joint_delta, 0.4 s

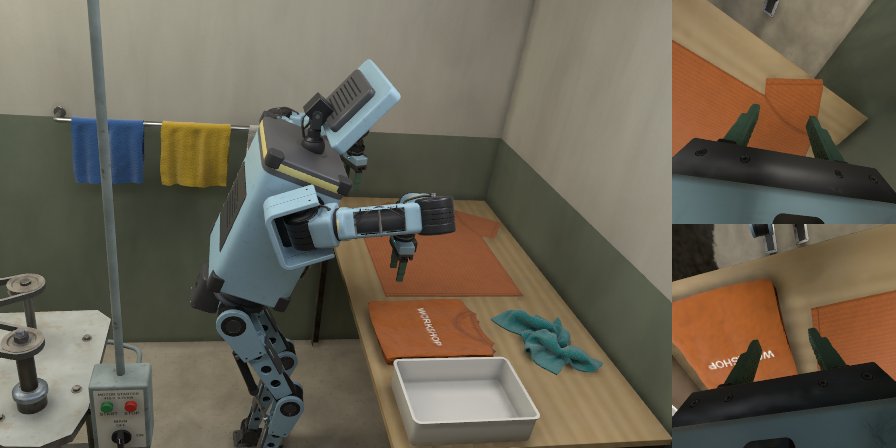R joints 131 22 -119 120 -82 63 -90, 373 -76 947, -1 0 -100, -2 100 0, 66. L joints 137 97 -111 131 92 -96 55, 309 437 1007, 0 -1 -100, -35 94 -1, 66. Torso joints 457. Base. Camera -177 -1659 1981, 18 86 -47, 98 -15 11

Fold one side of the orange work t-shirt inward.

R463436504449484489524495 L493534418490433559501495 B500500500
